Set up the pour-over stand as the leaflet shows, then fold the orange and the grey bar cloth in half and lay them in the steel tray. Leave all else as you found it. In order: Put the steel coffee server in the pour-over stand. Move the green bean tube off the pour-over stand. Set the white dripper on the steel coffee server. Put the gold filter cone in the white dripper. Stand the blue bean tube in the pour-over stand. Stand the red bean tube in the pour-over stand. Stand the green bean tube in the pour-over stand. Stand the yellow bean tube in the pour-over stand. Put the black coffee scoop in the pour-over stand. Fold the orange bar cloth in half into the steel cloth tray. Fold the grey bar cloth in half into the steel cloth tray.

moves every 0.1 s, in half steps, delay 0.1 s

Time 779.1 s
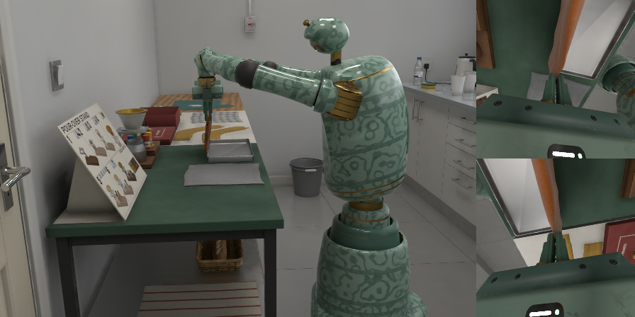C514 R467580768501600500400501492004e533543792 L470580713500600500600500506004e509533653

hold
hold
hold
hold
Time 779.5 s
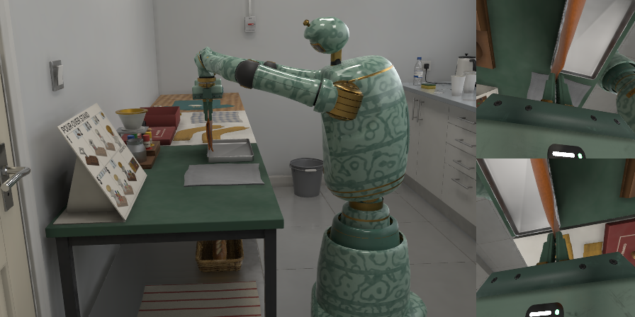C514 R467580768501600500400501492004e533543792 L470580713500600500600500506004e509533653

hold
hold
hold
hold
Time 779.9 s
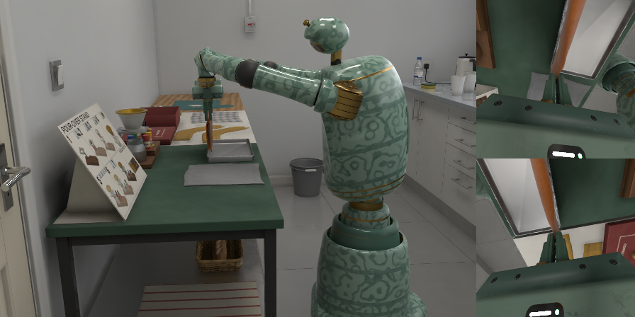C514 R467580768501600500400500492004e533543792 L470580713500600500600500506004e509533653

hold
hold
hold
hold
